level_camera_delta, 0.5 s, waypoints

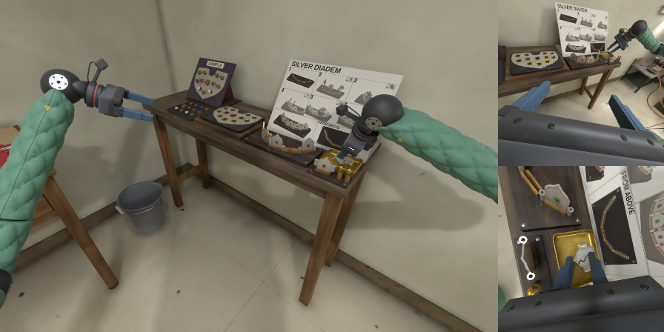R 310 390 637, -5 85 53, 59 -40 70, 28. L -300 255 660, 87 39 29, 29 4 -95, 110. Camera 448, 0 58 82, 100 0 0

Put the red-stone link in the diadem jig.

R470462479483500513500 L500500500500500500500
